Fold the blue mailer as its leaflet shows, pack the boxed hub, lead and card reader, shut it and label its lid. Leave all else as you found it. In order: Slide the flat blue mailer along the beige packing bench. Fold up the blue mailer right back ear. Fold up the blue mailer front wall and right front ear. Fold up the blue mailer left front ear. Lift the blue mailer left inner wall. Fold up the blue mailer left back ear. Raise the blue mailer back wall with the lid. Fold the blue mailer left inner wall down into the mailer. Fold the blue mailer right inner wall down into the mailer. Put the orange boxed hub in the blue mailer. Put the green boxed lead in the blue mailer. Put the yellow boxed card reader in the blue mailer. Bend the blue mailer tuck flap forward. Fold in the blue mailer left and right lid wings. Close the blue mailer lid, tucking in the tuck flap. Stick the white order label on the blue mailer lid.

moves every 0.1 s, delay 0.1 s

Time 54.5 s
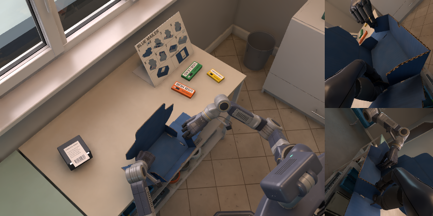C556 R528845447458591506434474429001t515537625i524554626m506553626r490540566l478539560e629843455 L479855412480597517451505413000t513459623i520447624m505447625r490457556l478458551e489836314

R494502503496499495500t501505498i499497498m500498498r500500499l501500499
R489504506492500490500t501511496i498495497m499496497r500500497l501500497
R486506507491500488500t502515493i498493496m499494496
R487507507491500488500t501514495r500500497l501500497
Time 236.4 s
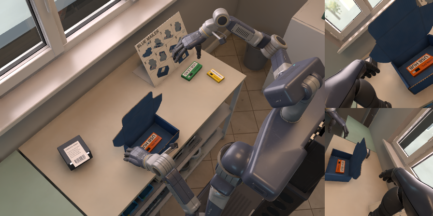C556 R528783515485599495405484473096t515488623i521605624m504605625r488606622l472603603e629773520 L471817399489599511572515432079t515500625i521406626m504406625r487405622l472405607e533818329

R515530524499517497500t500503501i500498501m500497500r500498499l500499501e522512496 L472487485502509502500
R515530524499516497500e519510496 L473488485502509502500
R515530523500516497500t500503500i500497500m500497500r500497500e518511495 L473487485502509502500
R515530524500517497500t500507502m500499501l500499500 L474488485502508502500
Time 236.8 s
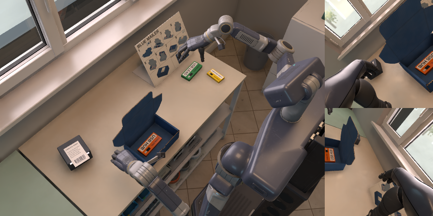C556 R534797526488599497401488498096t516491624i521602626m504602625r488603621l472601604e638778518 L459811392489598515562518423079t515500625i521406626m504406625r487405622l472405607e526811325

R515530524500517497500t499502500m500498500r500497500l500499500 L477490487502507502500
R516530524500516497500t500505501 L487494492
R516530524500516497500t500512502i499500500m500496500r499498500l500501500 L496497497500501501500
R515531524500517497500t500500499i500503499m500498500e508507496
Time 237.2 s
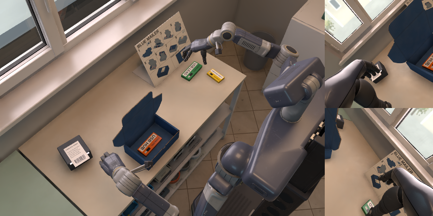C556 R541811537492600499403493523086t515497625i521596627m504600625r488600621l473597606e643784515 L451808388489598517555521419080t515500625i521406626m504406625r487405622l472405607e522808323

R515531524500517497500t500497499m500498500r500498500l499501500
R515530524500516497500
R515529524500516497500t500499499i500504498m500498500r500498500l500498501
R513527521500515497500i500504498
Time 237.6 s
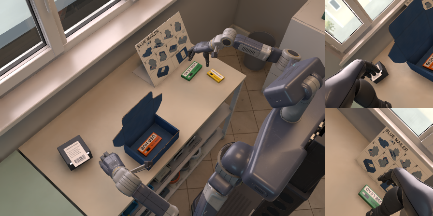C556 R546823547496600500410497544084t515497625i521595627m504598625r488598621l472598606e646786514 L451808388488598517555521419080t515500625i521406626m504406625r487405622l472405607e522808323

R511523518500513497500i500505498
R507513510t500506501i500504499m500498500
R503503503501502500500t499500500i500506498m500499500
Rt500499500i500503499
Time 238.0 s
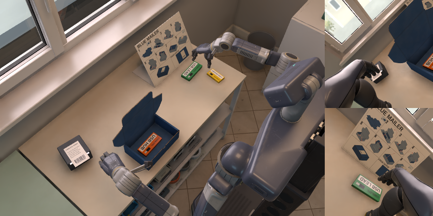C556 R550832555500600499420500559082t515499625i521596627m504596625r487597622l472597606e645790513 L451808388488598517555521419080t515500625i521406626m504406625r487405622l472405607e522808323

Ri500503499m500501500
hold
hold
L501500500
Rt500504501i501506499m500499500
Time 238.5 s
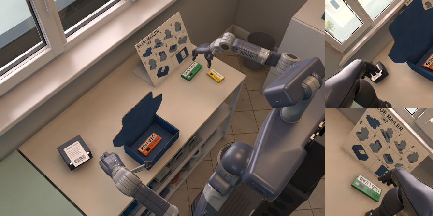C556 R551832555500600500420500560083t515498625i520596627m504596625r487597622l472597606e645790512 L451808388488598517555521419080t515500625i521406626m504406625r487405622l472405607e522808323

Rt500516501i500499500m500496500
Rt501527500i500492502m500492500
Rt501527498i500488502m500493500
Rt500484499i500502498m500504500
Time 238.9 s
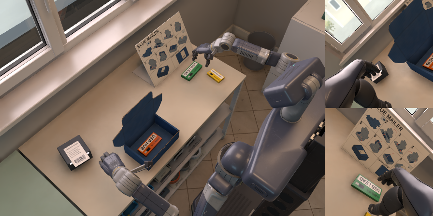C556 R551832555500600500420500560052t516523625i521590628m504589625r487597622l472597606e645790513 L451808388488598517555521419080t515500625i521406626m504406625r487405622l472405607e522808324

R495507503t499475499i500507497
R485521510i500507498e481502503 L501500499
R478532515i500502499e473503504
R477535516500500500500
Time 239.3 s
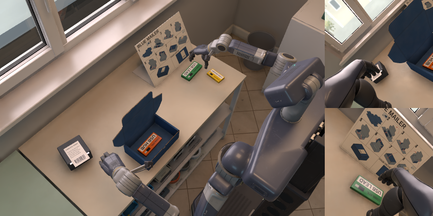C556 R546838558500600500420500560082t515499625i521596626m504595625r487597622l472597606e642790513 L451808388488598517555521419080t515500625i521406626m504406625r487405622l472405607e522808324

R482536512
R488536508
R494532504
R498524501
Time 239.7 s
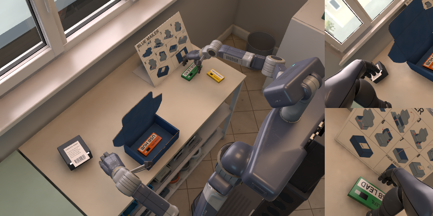C556 R539855563500600499420501560082t515498624i521596625m504595625r487597622l472597606e630794513 L451808388488598517555521419080t515500625i521406626m504406625r487405622l472405607e522808324

R501515500
hold
hold
hold
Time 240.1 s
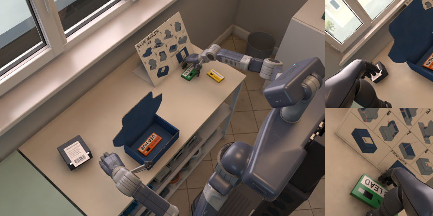C556 R539860563500600500420500560083t515498624i521596625m504596625r487597622l472597606e628797511 L451808388488598517555521419080t515500625i521406626m504406625r487405622l472405607e522808323

Rt500506500i500494500m500495500r500495500l500496502
L501499500
Rt500506500i500495500m500495500r500495500l500496502
Rt500505500i500494500m500495500r500495500l500496501
Rt500505500i500494500m500495500r500495500l500496501
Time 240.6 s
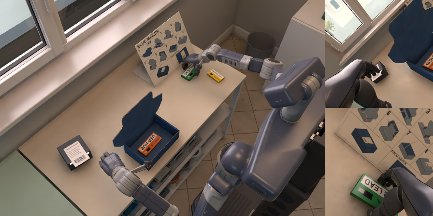C556 R539860563500600500420500560070t515504624i521589625m504590625r487591622l472592608e628797511 L451808388488598517555521419080t515500625i521406626m504406625r487405622l472405607e522808324

Rt500505500i500495500m500495500r500495500l500496500
Rt500505500i500495500m500495500r500495500l500499499
Rt500505500i500495500m500495500r500495500l499501499
Rt500505500i500495500m500495500r500495500l499502498
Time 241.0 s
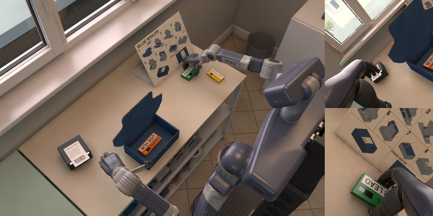C556 R539860563500600500420500560058t515510624i521582625m504583625r487584622l473583611e628797511 L451808388488598517555521419080t515500625i521406626m504406625r487405622l472405607e522808324

Rt500499500i501500500m500495500r500495500
Rt500504500i500498500m500499500r500494500l500499498
Rt501516498i500493499m500497499l500494500
Rt502528495i499487498m500495498r500497500l500494500
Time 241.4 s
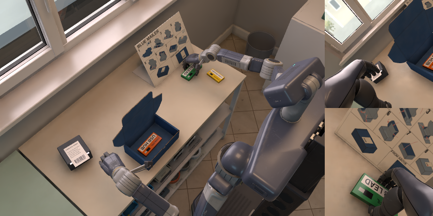C556 R539860563500600500420500560054t515511624i521580625m504580625r487579622l473582609e628797511 L451808388488598517555521419080t515500625i521406626m504406625r487405622l472405607e522808324

Rt502531494i500485498m500493498r500497499
R500497500t501530494i500483498m500491499r501496499l500498500
R501491500l500498500
R501479499e503490506
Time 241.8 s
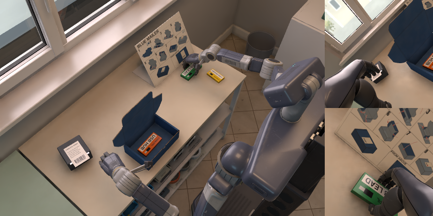C556 R539859563500600500420500560052t516513624i521580625m504580626r488580621l473577609e629797511 L451808388488598517555521419080t515500625i521406626m504406625r487405622l472405607e522808324

R501465499m500491498e505484509
R501456499e505482509
R502454499e505482508
R506457496e508483507
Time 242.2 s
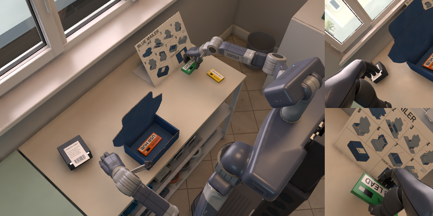C556 R539842562500600500420500560052t516513624i521580625m504580625r488579621l473576609e632789515 L451808388488598517555521419080t515500625i521406626m504406625r487405622l472405607e522808324

R512462491e514486505
R512473491
R507488495
Rt500530493
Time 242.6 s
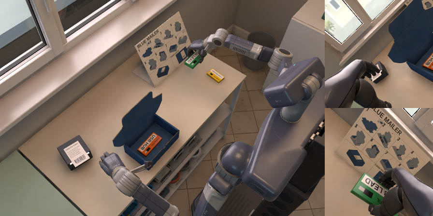C556 R543830560500600500420499560052t516513624i521580625m504580625r488579621l473576609e637786516 L451808388488598517555521419080t515500625i521406626m504406625r487405622l472405607e522808324

hold
hold
R501499499
R501498495
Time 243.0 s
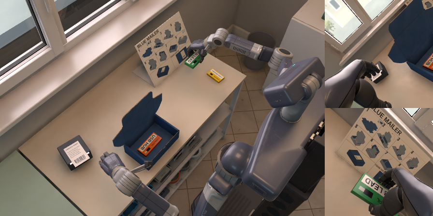C556 R543830560500600500420500560051t516513624i521580625m504580625r488579621l473576609e637786516 L451808388488598517555521419080t515500625i521406626m504406625r487405622l472405607e522808324

R499497477
R496495456
R495494446e506505497
R495494445500501500500e502503498
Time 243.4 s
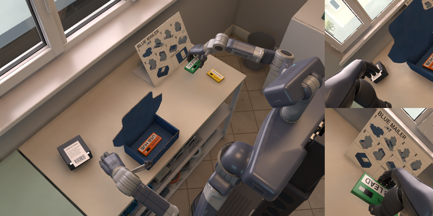C556 R541829547500600500420499560051t516513624i521580625m504580625r488579621l473576609e639787515 L451808388488598517555521419080t515500625i521406626m504406625r487405622l472405607e522808324

R495495445e497504499
R495495445e493505499
R496494445e489506499
R496494445e484504500
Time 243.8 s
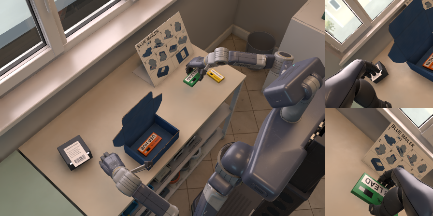C556 R539826520499600500420499561051t516513624i521580625m504580625r488579621l473576609e638790514 L451808388488598517555521419080t515500625i521406626m504406625r487405622l472405607e522808324

R496495445499501499500t499529494r500496500e479503501
R495495446e473502501
R493495446e468502500
R491495446500500500500e461502498
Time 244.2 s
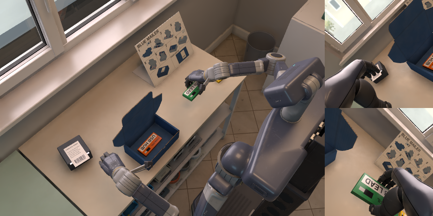C556 R537824496500600500421500561051t514513624i521580625m504580625r487580622l473576609e627791514 L451808388488598517555521419080t515500625i521406626m504406625r487405622l472405607e522808324

R485496448500501500500e453501495
R478498451e446500490
R470499456e444498486
R465500459e444496481
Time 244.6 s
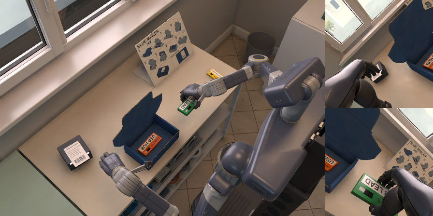C556 R529823477500600500422500562051t514513624i521579625m504580625r487580622l473576609e611791512 L451808388488598517555521419080t515500625i521406626m504406625r487405622l472405607e522808324

R463499460e447495477
R463499461500501500500e451494473
R463500461e454493470
R464500461e458491468
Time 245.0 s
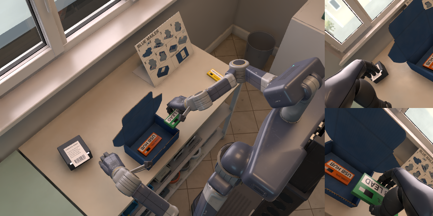C556 R512823459501600500422501563051t514513624i521579625m504580625r487580622l473576609e587789501 L451808388488598517555521419080t515500625i521406626m504406625r487405622l472405607e522808324

R464501461500500501500e462492465
R463503463t502530494m501491498e467493463
R463514471e475497466
R466527482e483502470
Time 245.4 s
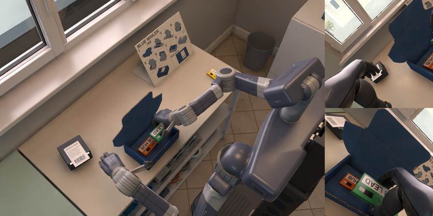C556 R496825442501600500422501563051t514513624i521579625m504580625r487580622l473576609e570786486 L451808388488598517555521419080t515500625i521406626m504406625r487405622l472405607e522808324

R474539496e493509480
R482546507e501514489
R490543511
R495535508
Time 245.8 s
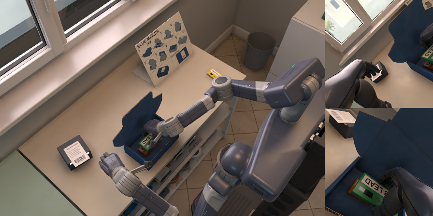C556 R485843441501600500423501563051t515513624i521579625m505580625r487580622l473576609e566788476 L451808388488598517555521419080t515500625i521406626m504406625r487405622l472405607e522808324

R498525505
R499517502
R500512501
R501510502t501523496i499488498m500494499r500497500
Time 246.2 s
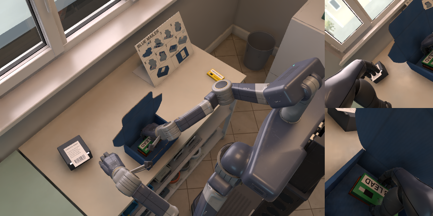C556 R483853443500600500422500563051t515513624i521579625m505580625r487580622l473576609e567793473 L451808388488598517555521419080t515500625i521406626m504406625r487405622l472405607e522808324

R501506501t500508500i500496500m500498500r500499500
Rt500499500i500501500m500501500r500501500l500501500
Rt500498500i500502500m500502500r500502500l500503500
Rt500498500i500503500m500503500r500504500l500504500
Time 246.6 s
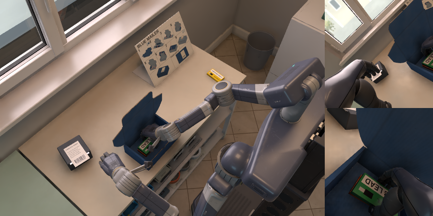C556 R483855443500600500422500563055t515511625i521581626m504581626r487581622l473577609e567794473 L451808388488598517555521419080t515500625i521406626m504406625r487405622l472405607e522808324

Rt500497500i500504500m500504500r500505500l500505500
Rt500491500i500510500m500509500r500509500l500513499
Rt500493500i500507500m500507500l500512499
Rt500496500
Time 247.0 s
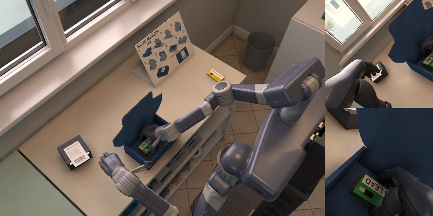C556 R483855443500600500422500563069t515504625i521589626m504588626r487589622l472589609e567794473 L451808388488598517555521419080t515500625i521406626m504406625r487405622l472405607e522808324

hold
R502495500
R504476498t500501500e497490506
R506456496e496483510
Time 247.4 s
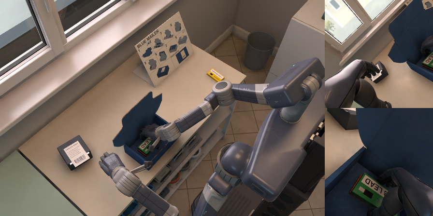C556 R483851442500600500422500563073t515503625i521590626m504590626r487591622l472592608e567793474 L451808388488598517555521419080t515500625i521406626m504406625r487405622l472405607e522808324

R510447493e495481509 L502499500
R516448490e496483508
R523452492e498485510
R528458499e503489515
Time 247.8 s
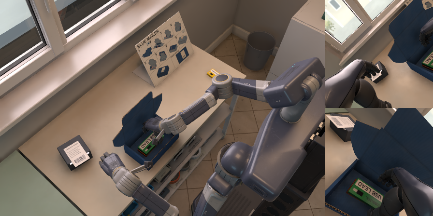C556 R488832439500600500422500563072t515503625i521590626m504590626r487591622l472592608e566787477 L451808388488598517555521419080t515500625i521406626m504406625r487405622l472405607e523808324

R533472516e514496526
R536486532e525504534
R536497542e533508537
R535503544e538509536
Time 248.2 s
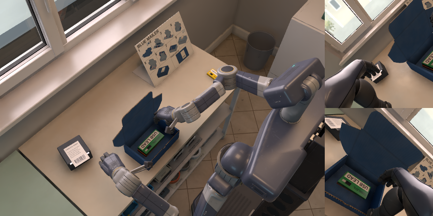C556 R502821448499600500422499563072t515503625i521590626m504590626r487591622l472592608e572785488 L451808388488598517555521419080t515500625i521406626m504406625r487405622l472405607e522808324

R534505544500496499500
R533504544500492500500
R534504544500487500500e559507531
R534503544500484500500t500499500e565503528
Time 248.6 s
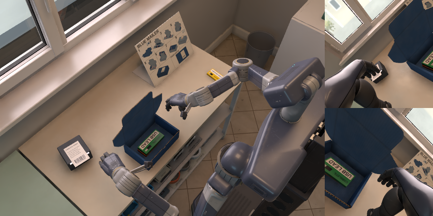C556 R516824468499600500417500556072t515503625i521590626m504590626r487591622l472592608e592790504 L451808388488598517555521419080t515500625i521406626m504406625r487405622l472405607e522808324

R534503544500483500500e567501521
R533504544500482499500i500501500m500501500l500501500e567500514
R533504544500482499500e565498507
R533504545500482500500r500501500e562495501
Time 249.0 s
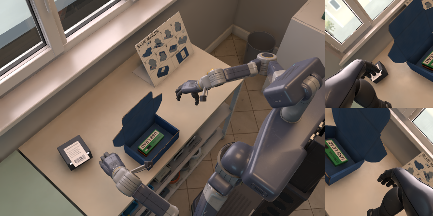C556 R532826490500600500404500529074t515502625i521591626m504591626r487591622l473592608e628790514 L451808388488598517555521419080t515500625i521406626m504406625r487405622l472405607e522808324

R533503545500482500500e556492498
R534503545500482500500
R534504544500482500500
R533504544500482500500m500501500
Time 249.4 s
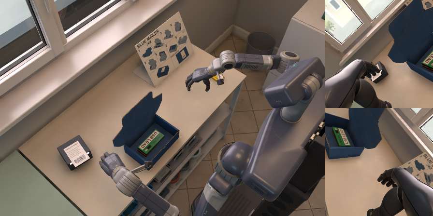C556 R544827507500600500400500506074t515502625i521591626m504591626r487592622l473592608e645788513 L451808388488598517555521419080t515500625i521406626m504406625r487405622l472405607e522808324

R533504544500482500500
R533504544500482500500t500499500i500501500r500501500l500502499
R533504543501481500500e504496500
R532504543501481500500e500493503
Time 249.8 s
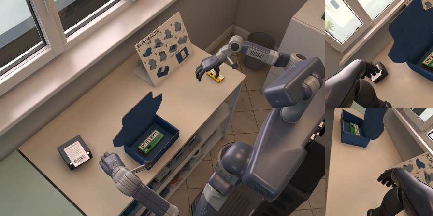C556 R560829529500600500403500475075t515502625i521592626m504592626r487593622l473591608e656787510 L451808388488598517555521419080t515500625i521406626m504406625r487405622l472405607e522808324

R533503544500482500500e493492506
R533504544500482500500e487491509
R532504544501482500500e481488512
R531504542501482499500e475485514
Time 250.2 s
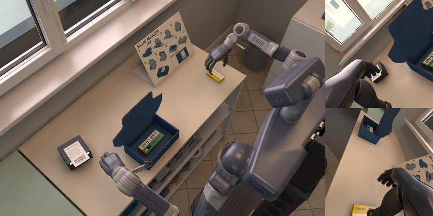C556 R573831546499600499412499453075t515502625i521592626m504592626r487593622l473591608e653785512 L451808388488598517555521419080t515500625i521406626m504406625r487405622l472405607e522808324

R528503537501484499500e472484514
R524503531501487500500e471486512
R514501517501492500500e481490507
R505500505
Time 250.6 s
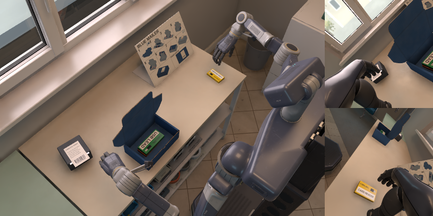C556 R583832562499600499424499435075t515502625i521592626m504592626r487593622l473591609e641778518 L451808388488598517555521419080t515500625i521406626m504406625r487405622l472405607e522808324

hold
hold
R493515491500499499500
R486530484500498500500
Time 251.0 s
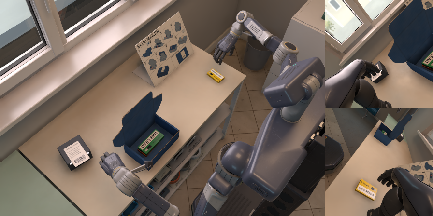C556 R583833562500600500425500434075t515502625i521592626m504592626r487593622l473591609e641778518 L451808388488598517555521419080t515500625i521406626m504406625r487405622l472405607e522808324

R483536481500498500500
R485536483500498500500
R489536487
R494534493e489512497
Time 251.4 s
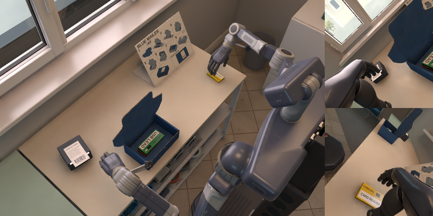C556 R576851554500600500427500432075t515502625i521592626m504592626r487593622l473591609e637788515 L451808388488598517555521419080t515500625i521406626m504406625r487405622l472405607e522808324

R498527496
R500519499
R500510499
hold
